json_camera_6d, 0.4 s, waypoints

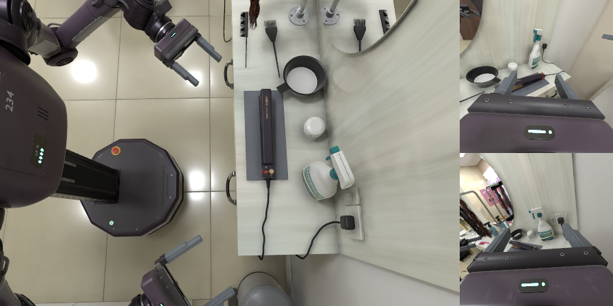R -34 219 569, 84 -51 19, 51 86 8, 110. L -61 -211 745, 76 65 8, -61 75 -26, 80. Camera 925, 0 -21 -98
{"right": {"position": [-0.034, 0.219, 0.569], "rotation": [0.201, -0.030, -0.979, 0.508, 0.858, 0.078], "gripper": 0.110}, "left": {"position": [-0.061, -0.211, 0.745], "rotation": [0.228, -0.147, -0.962, -0.612, 0.747, -0.259], "gripper": 0.080}}

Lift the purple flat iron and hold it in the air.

{"right": {"position": [-0.033, 0.219, 0.569], "rotation": [0.200, -0.030, -0.979, 0.508, 0.858, 0.078], "gripper": 0.110}, "left": {"position": [0.019, -0.129, 0.794], "rotation": [0.254, 0.207, -0.945, -0.823, 0.560, -0.098], "gripper": 0.080}}
